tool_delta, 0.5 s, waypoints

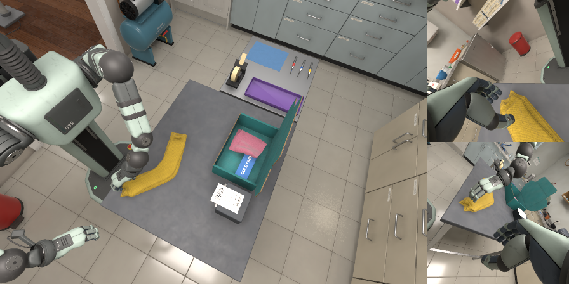R -371 774 33, 1 100 1, 82 -1 57, 40, tips 13 13 104, 17 66 105, 3 65 105, -10 66 102. L -305 865 245, 3 100 2, 90 -4 44, 44, tips 12 -11 104, 18 -68 106, 3 -67 105, -11 -68 102. Base. Camera 929, 5 89 44, 100 -5 0

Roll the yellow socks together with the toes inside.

R500501500500500500501t500500500i500500500m500500500r500500500 L494487500500500505501t500500500i500500500m500500500r500500500 B500500500
